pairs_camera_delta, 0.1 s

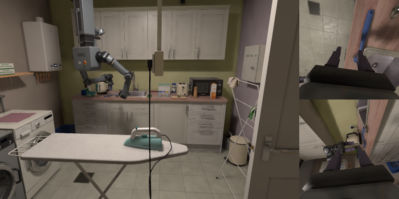R -414 -108 2460, -40 -25 88, -1 96 27, 50. L -593 -147 2651, 0 97 23, 8 -23 97, 50. Base. Camera 1497, 0 -97 -23

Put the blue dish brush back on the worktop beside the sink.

done
